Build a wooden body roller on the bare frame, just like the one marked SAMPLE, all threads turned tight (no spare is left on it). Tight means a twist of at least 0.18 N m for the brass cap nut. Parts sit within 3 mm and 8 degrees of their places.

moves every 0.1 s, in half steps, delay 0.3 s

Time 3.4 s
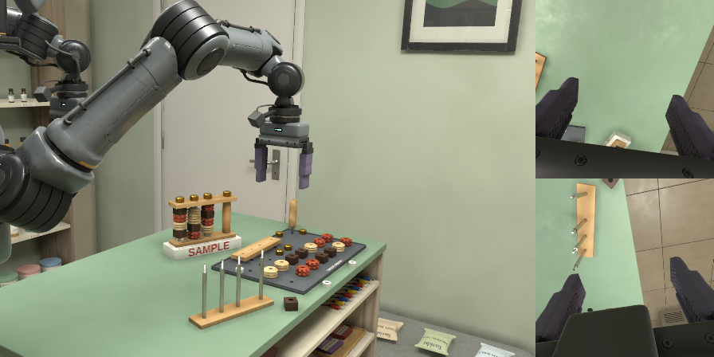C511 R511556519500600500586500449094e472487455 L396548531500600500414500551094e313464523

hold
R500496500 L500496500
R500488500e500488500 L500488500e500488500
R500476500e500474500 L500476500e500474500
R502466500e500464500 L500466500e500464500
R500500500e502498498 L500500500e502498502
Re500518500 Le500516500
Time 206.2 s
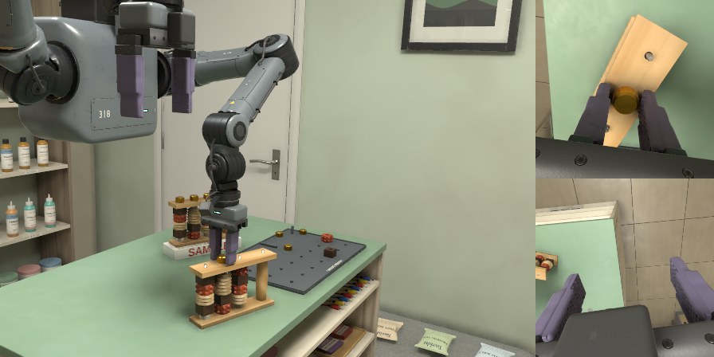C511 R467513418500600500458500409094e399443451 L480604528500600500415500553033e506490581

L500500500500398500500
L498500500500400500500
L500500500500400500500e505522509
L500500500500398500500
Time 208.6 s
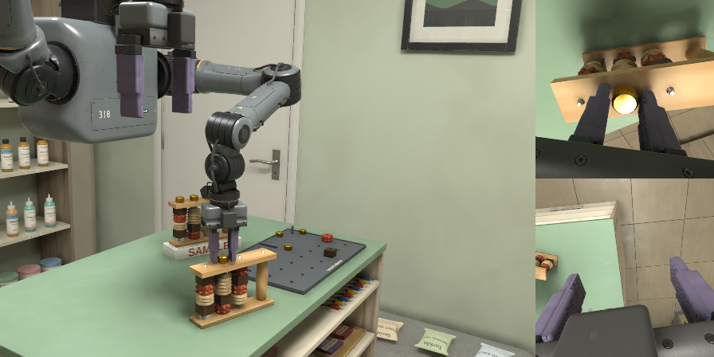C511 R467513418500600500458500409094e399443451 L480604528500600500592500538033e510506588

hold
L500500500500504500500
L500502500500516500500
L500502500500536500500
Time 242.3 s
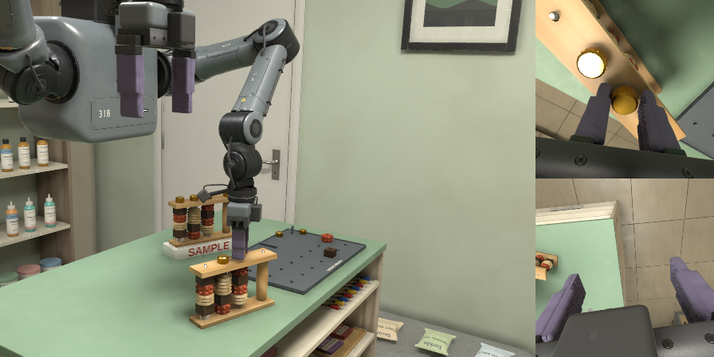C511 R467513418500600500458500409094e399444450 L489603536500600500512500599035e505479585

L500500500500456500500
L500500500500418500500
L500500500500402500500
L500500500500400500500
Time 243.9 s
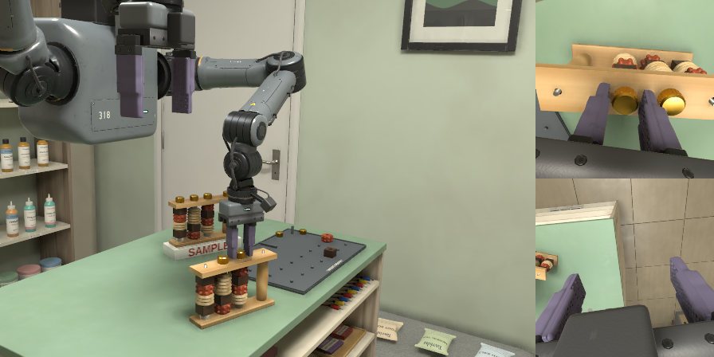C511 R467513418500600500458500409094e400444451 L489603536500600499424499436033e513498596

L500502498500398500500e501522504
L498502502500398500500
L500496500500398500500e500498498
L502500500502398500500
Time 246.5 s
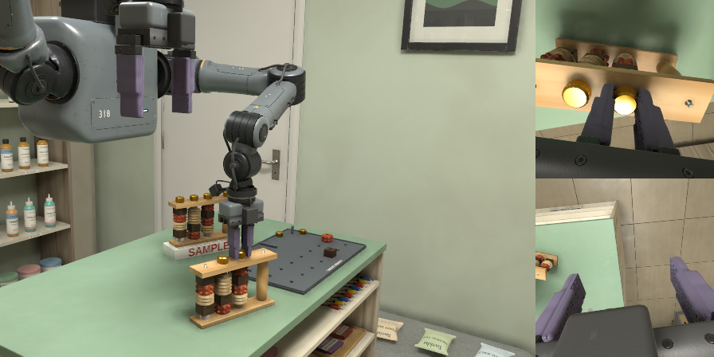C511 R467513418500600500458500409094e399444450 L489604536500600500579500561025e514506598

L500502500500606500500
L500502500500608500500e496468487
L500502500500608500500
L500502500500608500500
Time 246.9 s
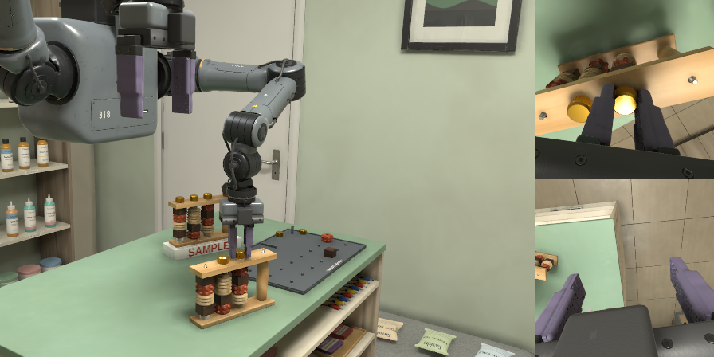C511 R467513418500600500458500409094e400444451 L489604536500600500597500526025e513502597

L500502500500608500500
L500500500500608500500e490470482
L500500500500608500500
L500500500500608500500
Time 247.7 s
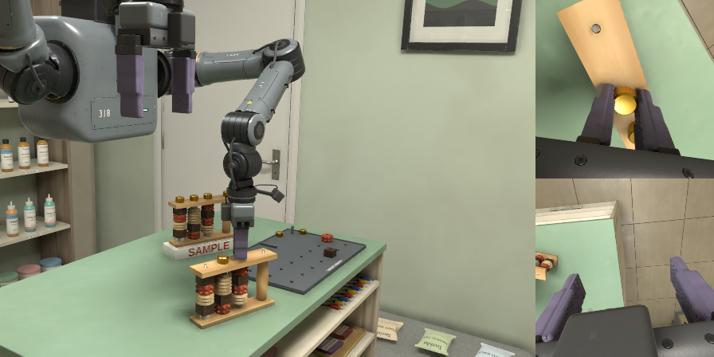C511 R467513418500600500458500409094e399443450 L489604536500600500507500400025e511490591

L500500500500608500500e493490491
L500500500500608500500
L500500500500608500500e498500498
L500500500500608500500e503508505
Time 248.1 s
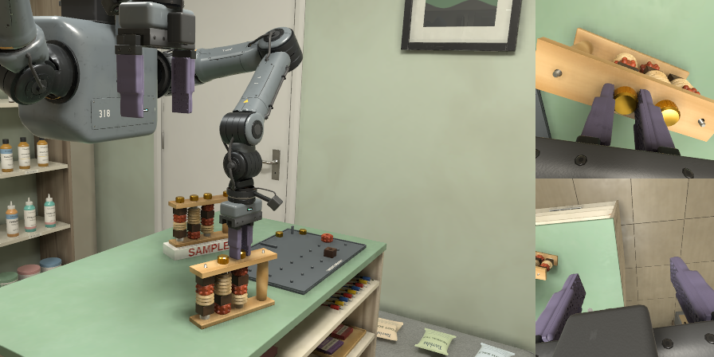C511 R467513418500600500458500409094e399443450 L489604536500600500438500422025e508483587

L500500500500608500500e502502502
L500500500500608500500e500498500
L500500500500608500500e498496498
L500500500500610500500e502502502
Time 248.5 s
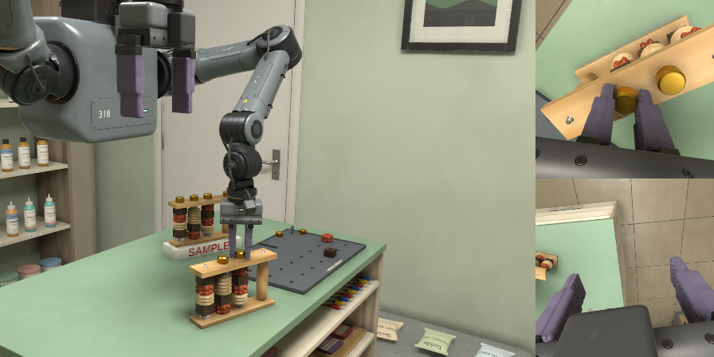C511 R467513418500600500458500409094e399444450 L489604536500600500400500504025e508483587

L500500500500608500500
L500500500500608500500e500500500
L500500500500608500500
L500500500500602500500
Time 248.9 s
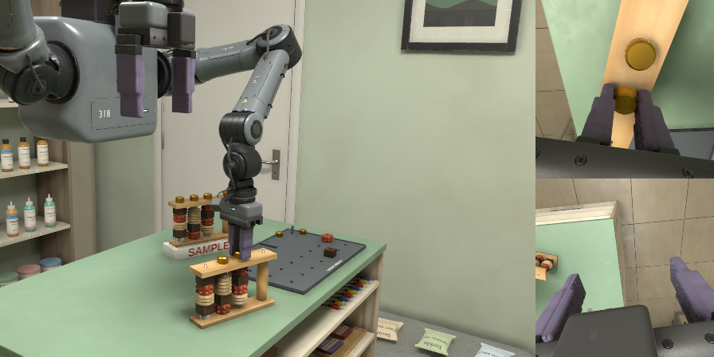C511 R467513418500600500458500409094e399444450 L489604536500600500428500569025e507483587

L500500500502562500500
L500500500502520500500
hold
L500500500500500500500
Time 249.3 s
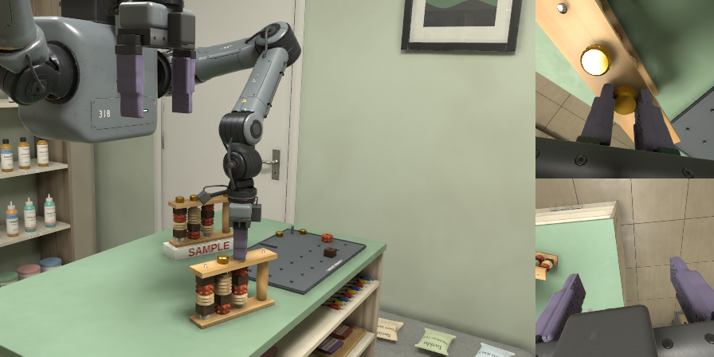C511 R467513418500600500458500409094e399444450 L489604536500600500512500599025e506481585

L500500500500500500510
L500500500500500500508
hold
hold
L500500500500494500500
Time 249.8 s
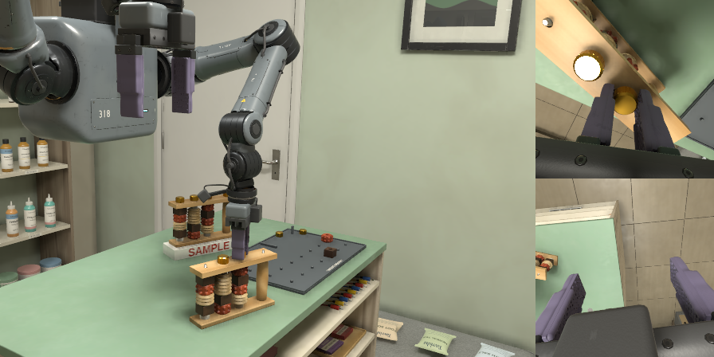C511 R467513418500600500458500409094e399444450 L489604536500600500520500598025e506480585

L500500500500456500500
L500500500500418500500
L500500502500402500500
L500500500500398500500
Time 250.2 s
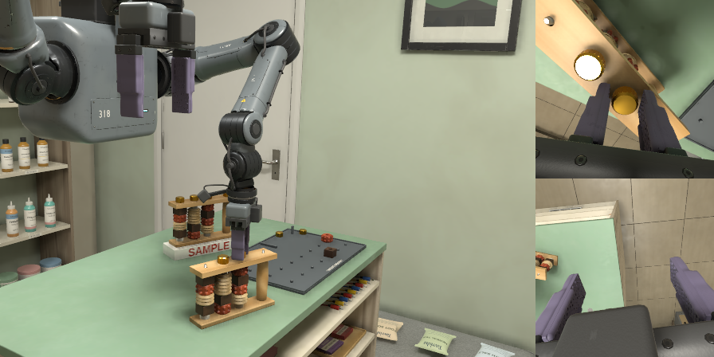C511 R467513418500600500458500409094e399444450 L489604536500600500514500599033e506480585

L500500500500398500500
L500500500500398500500
L500500500500398500500
L500500500500398500500
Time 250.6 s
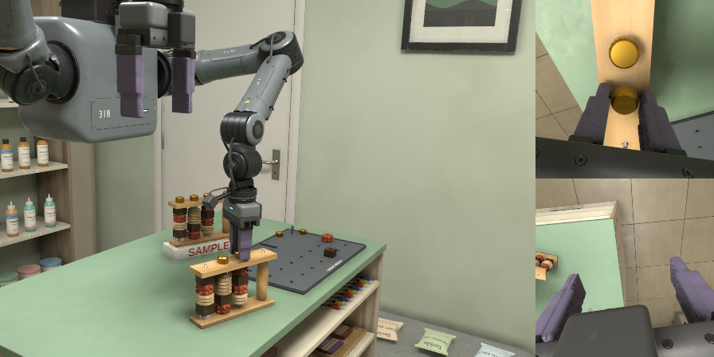C511 R467513418500600500458500409094e399444450 L489604536500600500442500582033e509486589

L500500500500400500500
L500500500500398500500e505520509
L500500500500398500500
L500502500500398500500
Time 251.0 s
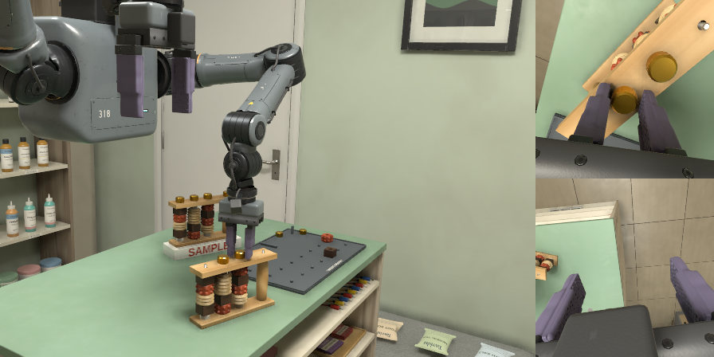C511 R467513418500600500458500409094e399444450 L489604536500600500401500517033e512493593

L500502500502400500500
L500500500502400500500
L500500500500398498500
L500500500500398498500e501520504
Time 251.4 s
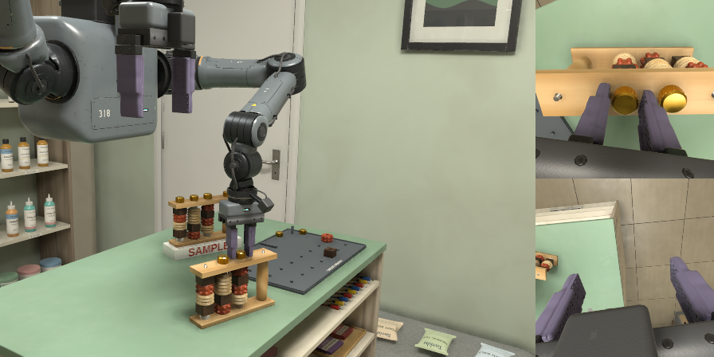C511 R467513418500600500458500409094e399443450 L489604536500600500418499442033e513498596

L500500498500398500500
L500500500500398500500e500506500
L500500502500398500500e500498500
L500500500500398500500
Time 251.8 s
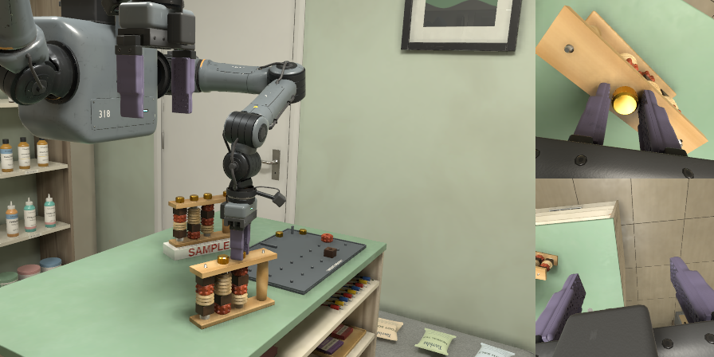C511 R467513418500600500458500409094e399444450 L489604536500600500473500404033e514504598

L500500500500398500500e500500500
L500500500500398500500e499494494
L500500498500400500500e500502500
L500500500500400500500e500498500
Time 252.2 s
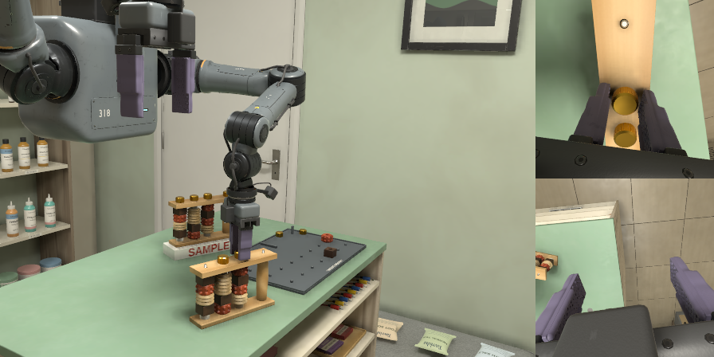C511 R467513418500600500458500409094e399443450 L489604536500600500558500418033e514506599

L500500502500398500500e500500500
L500500500500398500500e500498500
L500502500500398500500e500498500
L500498500500406500500
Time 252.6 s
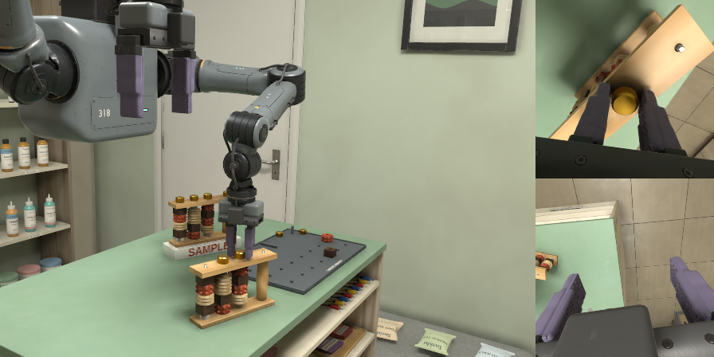C511 R467512418500600500458500409094e399443450 L489604536500600500598500482033e514506598

L500500500500442500500
L500500500500480500500
L500500500
L500500500500500500467
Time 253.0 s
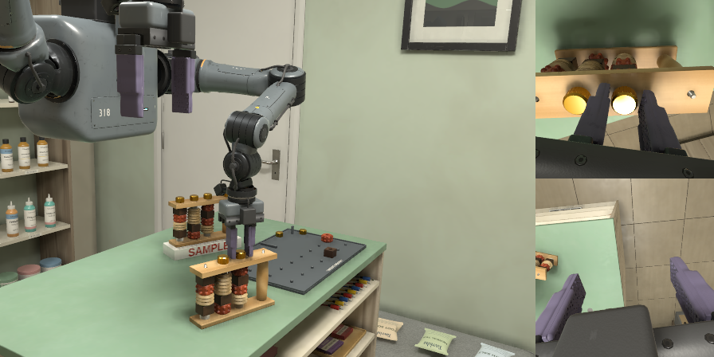C511 R467513418500600500458500409094e399443450 L489604536500600500586500552033e514506598

hold
hold
hold
hold
hold
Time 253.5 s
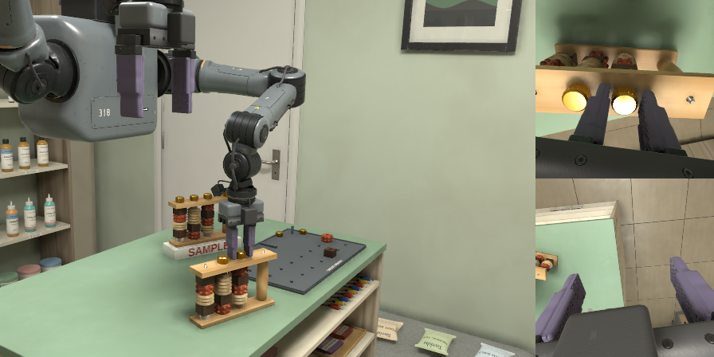C511 R467513418500600500458500409094e399443450 L489604536500600500584500555033e514507599

L500500500500504500500
L500500500500518500500e500490498
L500502500500536500500
L500502500500566500500
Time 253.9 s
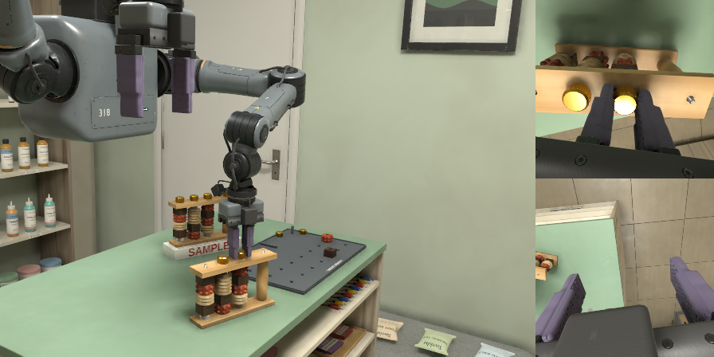C511 R467513418500600500458500409094e399443450 L489604536500600500584500555025e514507599

L500502500500594500500e499476490
L500502500500606500500
L500502500500608500500
L500502500500608500500e494472485
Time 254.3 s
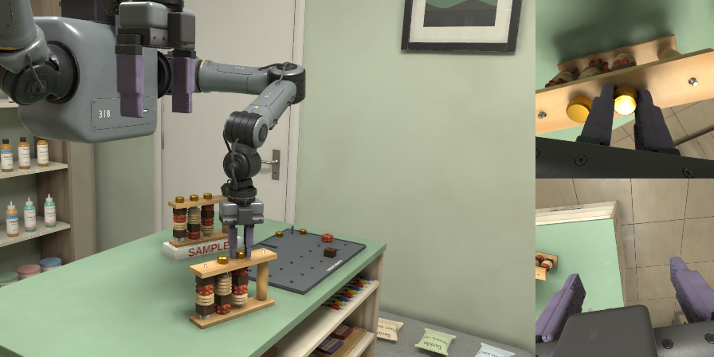C511 R467513418500600500458500409094e399444450 L489604536500600500598500518025e514505598

L500502500500608500500
L500502500500608500500
L500502500500608500500e492472485
L500502500500610500500
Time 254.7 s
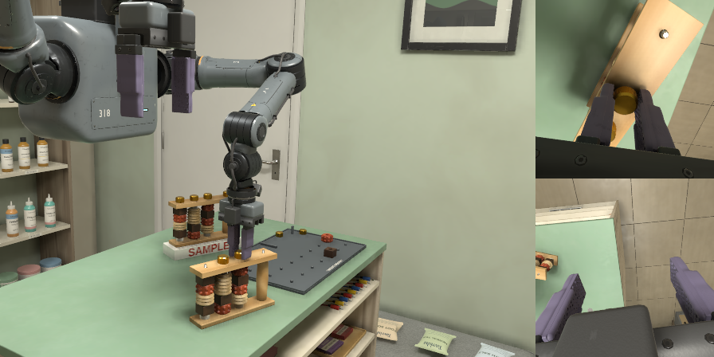C511 R467512418500600500458500409094e399443450 L489604536500600500580500440025e513498595

L500502500500610500500
L500500500500608500500e488470482
L500500500500608500500
L500500500500608500500
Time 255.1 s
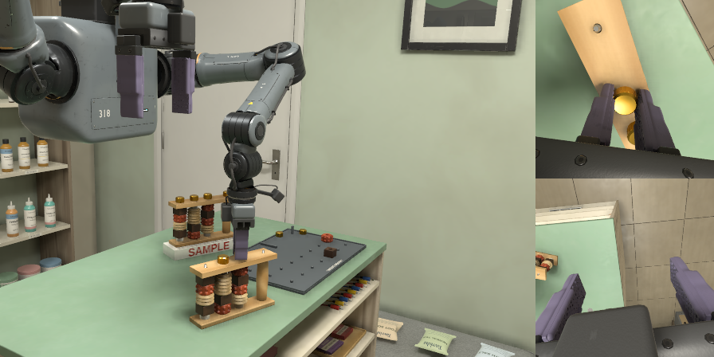C511 R467513418500600500458500409094e399444450 L489604536500600500508500400025e511492592

L500500500498608500500e485470480
L500500500498608500500e490476488
L500500500500608500500e497492495
L500500500500608500500e502504502
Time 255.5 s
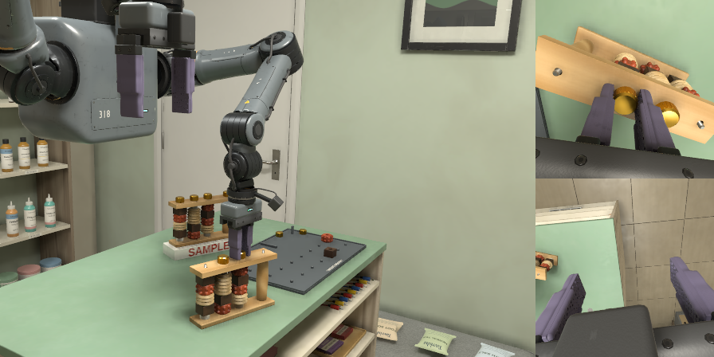C511 R467513418500600500458500409094e399444450 L489604536500600500432500427025e509486589

L500500500500608500500
L500500500500608500500e500500500
L500500500500608500500e503502505
L500500500500608500500e502502502
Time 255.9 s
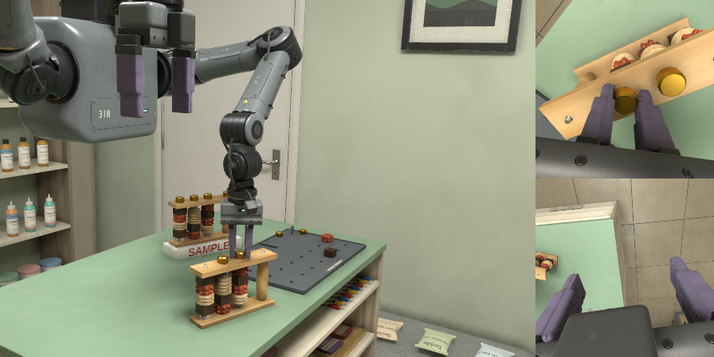C511 R467513418500600500458500409094e399444450 L489604536500600500400500501025e508483587

L500500500500608500500e498498498
L500500500500608500500e500500500
L500500500500610500500
L500500500500610500500
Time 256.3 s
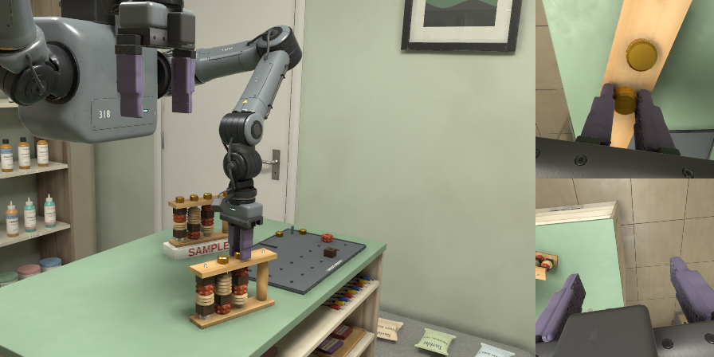C511 R467513418500600500458500409094e399444451 L489604536500600500434500575025e507483587

L500500500500600500500
L500500500500562500500
hold
hold
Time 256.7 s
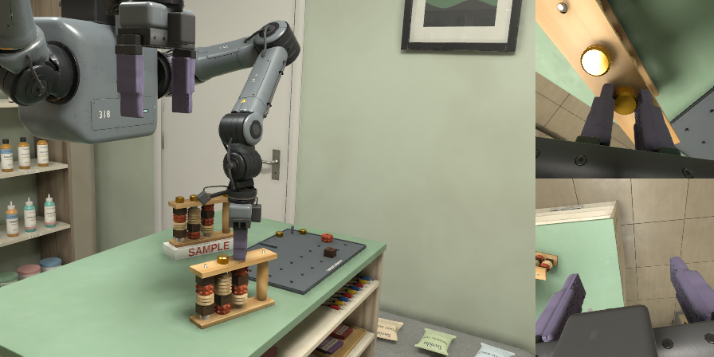C511 R467513418500600500458500409094e399444451 L489604536500600500511500599025e506481585

hold
L500500500500500500510
L500500500500500500508
hold
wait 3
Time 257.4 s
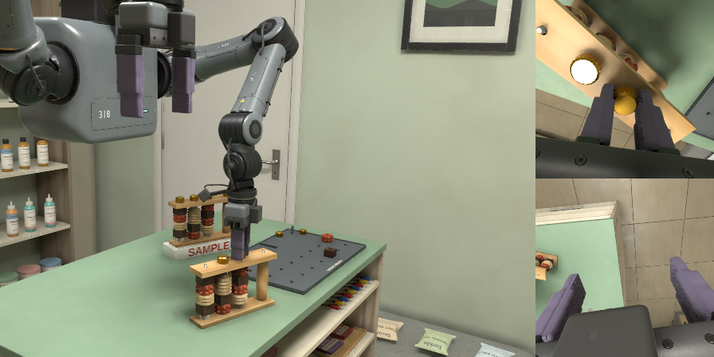C511 R467513418500600500458500409094e399444451 L489604536500600500529500596025e505479584

L500500500500476500500
L500500500500434500500
L500500500500408500500
L500500500500400500500
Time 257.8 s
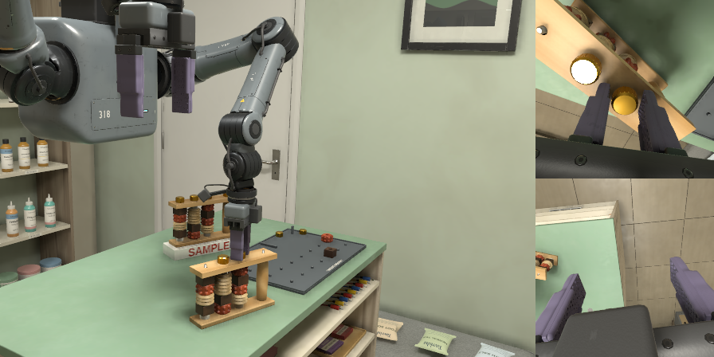C511 R467513418500600500458500409094e399444451 L489604536500600500529500596033e505479584

L500500500500398500500
L500500500500398500500
L500500500500398500500e510524514
L500500500500398500500
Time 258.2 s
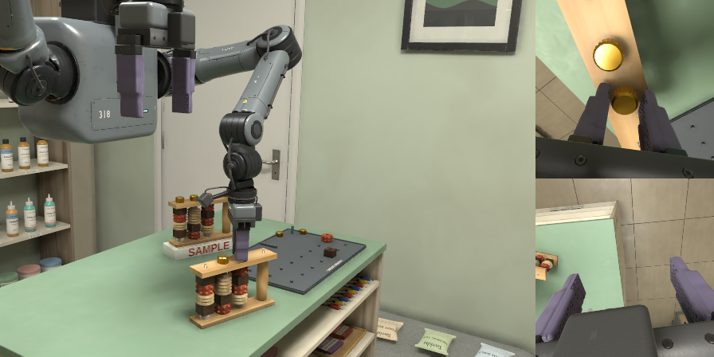C511 R467513418500600500458500409094e399444451 L489604536500600500477500597033e508484587

L500500500500398500500
L500500500500398500500
L500500500500400500500
L500500500500400500500e503524507
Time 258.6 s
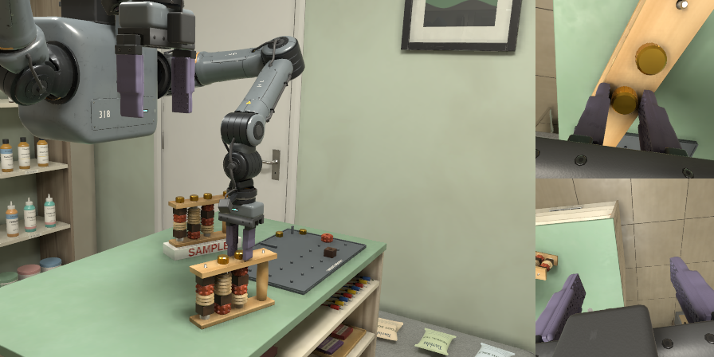C511 R467513418500600500458500409094e399444451 L489604536500600500410500543033e511490591

L500500500500398500500
L500500500500398500500
L500502500500398500500
L498500498500398500500
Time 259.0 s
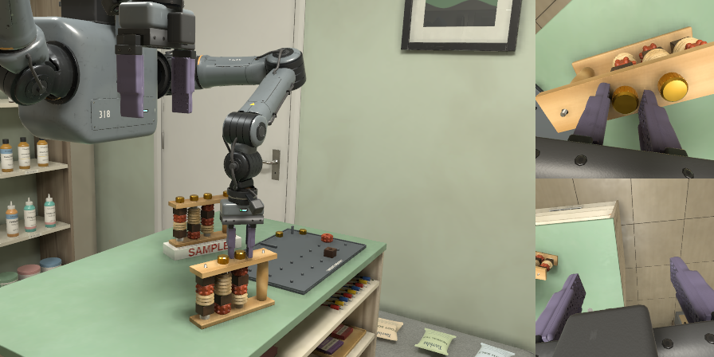C511 R467513418500600500458500409094e399444450 L489604536500600500405500468033e512496595

L500500500502398500500e501520504
L500500500502400500500
L500500498500400498500
L500502502500398498500e500506500
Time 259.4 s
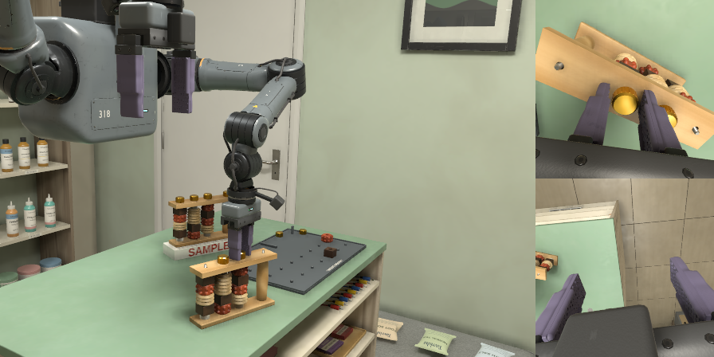C511 R467513418500600500458500409094e399444450 L489604536500600499457499410033e514503597

L500500502500398500500e500492498
L500500500500398500500
L500500500500398500500e500500500
L500500500500398500500e500496500
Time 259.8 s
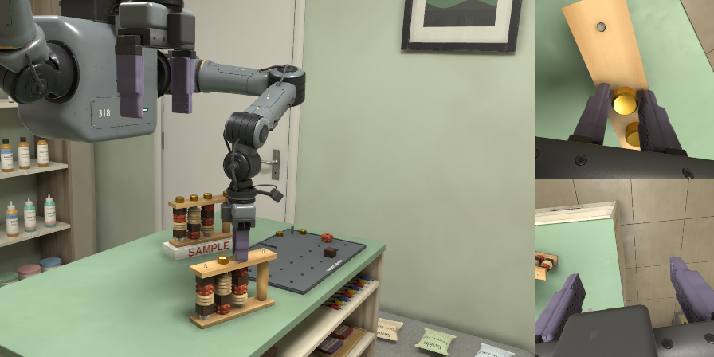C511 R467513418500600500458500409094e399443450 L489604536500600500533500406033e514506598

L500500498500398500500e500498500
L500500500500398500500e500498500
L500498500500398500500
L500500500500400500500e500500500
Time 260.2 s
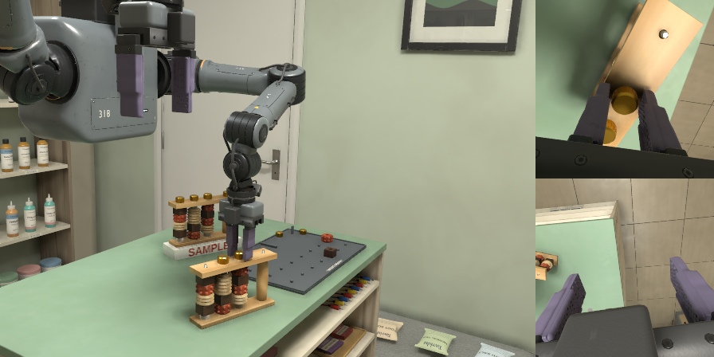C511 R467512418500600500458500409094e399444450 L489604536500600500590500456033e514506598

L500502500500422500500e499488494
L500500500500464500500
L500500500
hold
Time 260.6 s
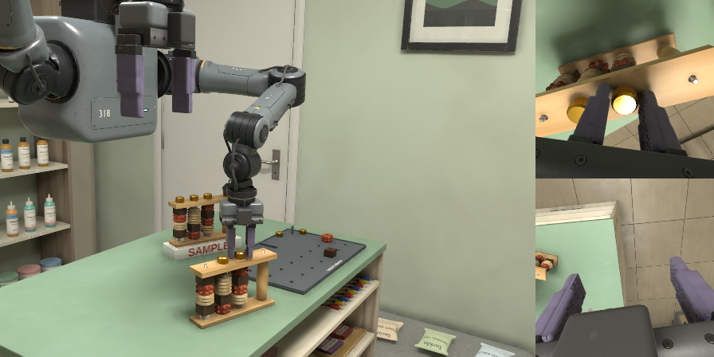C511 R467513418500600500458500409094e399444450 L489604536500600500594500533033e514506598

L500500500500500500467
hold
hold
hold
hold
